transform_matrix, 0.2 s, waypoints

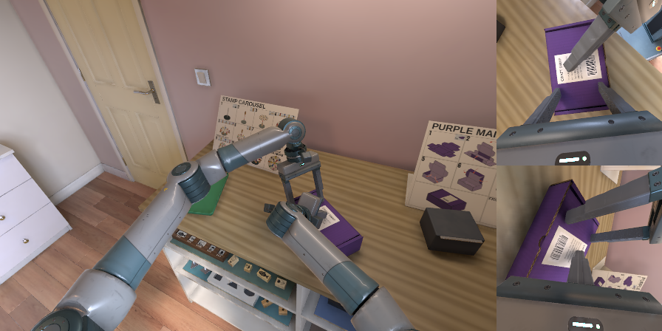R 741 214 89, 76 13 -64, 63 11 77, 0. L 746 280 84, -5 -34 -94, -97 25 -4, 94. Base. Camera 258 -119 755, 44 65 -62, 78 -62 -10
right matrix: -0.172 0.629 0.758 0.741 0.985 0.113 0.130 0.214 -0.004 0.769 -0.639 0.089; gripper: 0.000
left matrix: -0.247 -0.968 -0.051 0.746 -0.907 0.249 -0.340 0.280 0.342 -0.038 -0.939 0.084; gripper: 0.094
base: 0.000 0.000 0.000

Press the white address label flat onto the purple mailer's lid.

right matrix: -0.172 0.630 0.757 0.742 0.985 0.113 0.130 0.215 -0.004 0.768 -0.640 0.080
left matrix: -0.239 -0.970 -0.048 0.747 -0.908 0.241 -0.342 0.280 0.343 -0.038 -0.938 0.067; gripper: 0.096
